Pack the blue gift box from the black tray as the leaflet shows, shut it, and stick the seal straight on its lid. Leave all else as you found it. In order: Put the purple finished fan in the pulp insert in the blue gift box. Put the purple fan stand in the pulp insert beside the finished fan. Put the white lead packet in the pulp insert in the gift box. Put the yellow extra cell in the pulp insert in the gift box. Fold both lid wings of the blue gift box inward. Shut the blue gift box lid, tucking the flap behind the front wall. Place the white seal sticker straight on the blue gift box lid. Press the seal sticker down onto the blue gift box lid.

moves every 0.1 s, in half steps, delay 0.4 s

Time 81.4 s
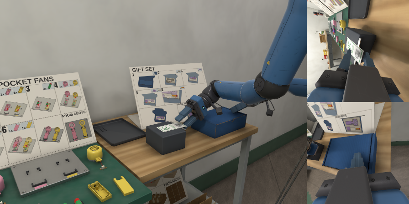C518 R595594525426561528554530578000e696543457 L528594480429553455545585529037e591539434

hold
L497488503
L496472502
L493462499
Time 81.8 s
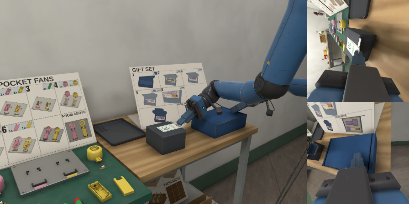C518 R595594525426561528554530578000e696543457 L528594480428553454545585529000e591539434

L491454500
L491442500
L488436499
L486430498499504498500
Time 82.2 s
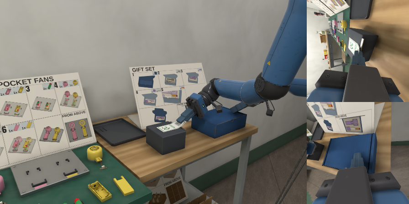C518 R595594525426562528554530579000e696543457 L527590479429553455545585529000e591540432

L490422502501510497500
L506436517507526490500
L523458536510544484500
L541468551509552482500
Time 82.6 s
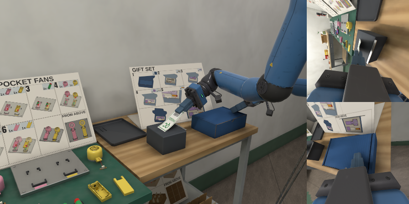C518 R595594525426561528554530578000e696543457 L525577478429554455545584529000e591540429

L555472562507554481500
L566478571503554483500
L573486572503556488500
L578494574500556491500
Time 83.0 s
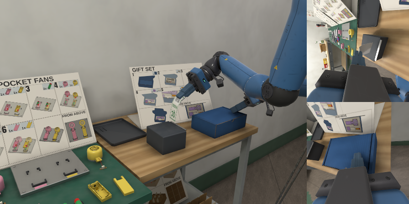C518 R595594525426561528554530578000e696543457 L528564483425562477559578521000e595542421

L581500575499556494500
L581508575499556498500
L583514574500556500500
L581522570502556504500
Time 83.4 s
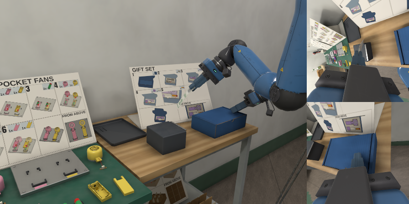C518 R595594525426561528554530578000e696543457 L543559497430571510571571496000e597543417

L579532567503556507500
L566544557505554511500
L549548544506550513500
L527534525504534509500
